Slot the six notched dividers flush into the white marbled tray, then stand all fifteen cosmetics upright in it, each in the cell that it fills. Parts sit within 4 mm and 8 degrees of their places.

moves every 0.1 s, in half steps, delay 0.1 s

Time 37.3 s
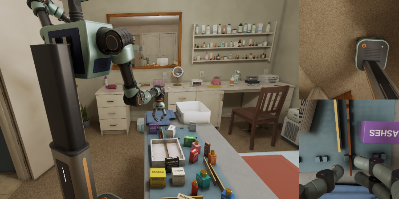C518 R518637536500600499400500497013t500485645i512514647m488514647e480570467 L385527577500600500587500451126t500575645i512426647m488426647e331430533

R500548500
R500528498
hold
hold
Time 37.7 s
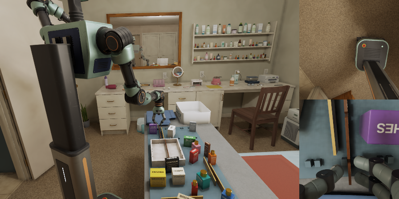C518 R517646537500600499400500497013t500485645i512514647m488514647e481569469 L385527577500600500587500451126t500575645i512426647m488426647e331430533

hold
R500512498
R500524498t500504500i500495500m500495500
R502528498i500494500
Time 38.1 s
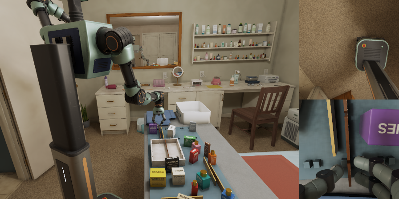C518 R517648537500600499400500497012t500485645i512514647m488514647e481569469 L385527577500600500587500451126t500575645i512426647m488426647e331430533

R502526498t500505501i500494500m500494500
R500514498t500505500i500494499m500494499
R498506498t500505500i500495500m500494500
Rt500506497i500495498m500495498
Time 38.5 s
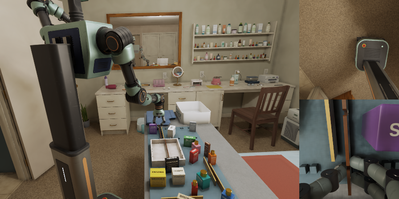C518 R518652537500600500400500497001t500490646i512508647m488508647e482569471 L385527577500600500587500451126t500575645i512426647m488426647e331430533

Rt500518490i500485493m500486493
Rt500529481i500477487m500478487
Rt500531478i500475484m500475485
Rt500531479i500474485
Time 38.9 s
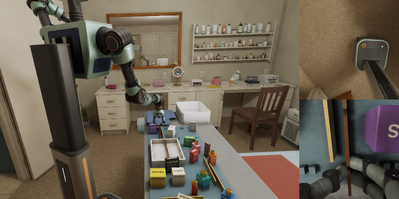C518 R517652537500600500400500497000t500492645i512507647m488507646e482569471 L385527577500600500587500451126t500575645i512426647m488426647e331430533

R502496498
R500478498t500530480
R501458496
R502434490
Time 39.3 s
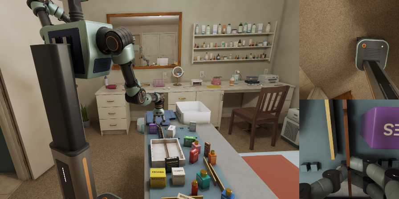C518 R517648537500600500400500497000t500492644i512506646m488506646e481569470 L385527577500600500587500451126t500575645i512426647m488426647e331430533

R500422482
R499440465502500502500
R499470447
R500492422502500502500
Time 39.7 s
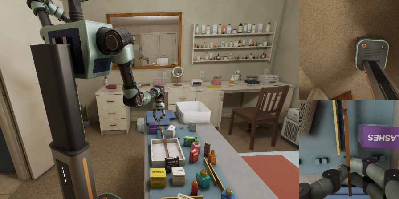C518 R517635532500600501400500497000t500492644i512506646m488506646e479571464 L385527577500600500587500451126t500575645i512426647m488426647e331430533

R500500400502500502500
R499504387503500505500
R499506385503500505500
R501506388501500504500
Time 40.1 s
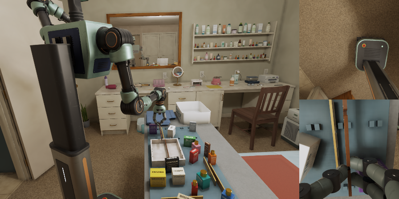C518 R517634511498600503400498497000t500492644i512506646m488506646e479575443 L385527577500600500587500451126t500575645i512426647m488426647e331430533

R499506385501500504500
R500508392503500505500
R499510396
R500512418502500502500
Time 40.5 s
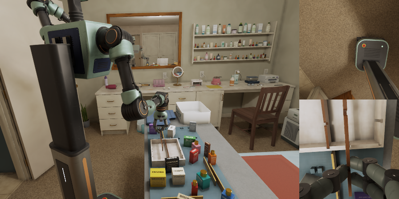C518 R517635487495600504400495497000t500492644i512506646m488506646e485569416 L385527577500600500587500451126t500575645i512426647m488426647e331430533

R500514441
R500510471
hold
hold
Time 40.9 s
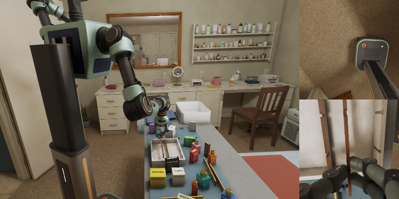C518 R517637477494600505400494497000t500492644i512506646m488506646e490562403 L385527576500600500587500451126t500575645i512426647m488426647e331430533

R498502498
hold
R498506498
R496512499502500502500
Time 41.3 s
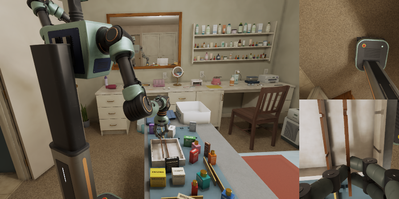C518 R516638477494600505400494497000t500492644i512506646m488506646e489562403 L385527577500600500587500451126t500575645i512426647m488426647e331430533

R496514499
R498514500
R500512500
R500512498
